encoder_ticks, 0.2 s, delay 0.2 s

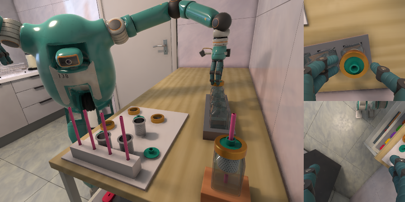R joints 133 75 -99 115 120 -84 -29, 395 -193 302, 0 0 -100, 0 100 0, 126, tips 0 -75 146, 12 74 147, -12 74 147. L joints 52 108 -62 83 -68 70 122, 354 630 125, 0 0 -100, -68 73 0, 59, tips 0 39 145, 12 -37 146, -12 -38 146. Torso joints 466. Base. Camera 981 178 337, -90 20 -38, 25 96 -8
3559,2905,920,3355,3414,1093,1719,126,0,-75,146,12,74,147,-12,74,147,2635,3280,1339,2997,1270,2841,3433,59,0,39,145,12,-37,146,-12,-38,146,466,0,0,2048

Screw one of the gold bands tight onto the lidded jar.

3559,2905,920,3356,3414,1093,1719,126,0,-75,146,12,74,147,-12,74,147,2625,3273,1341,2997,1266,2832,3733,60,0,38,145,12,-38,146,-12,-37,146,466,0,0,2048
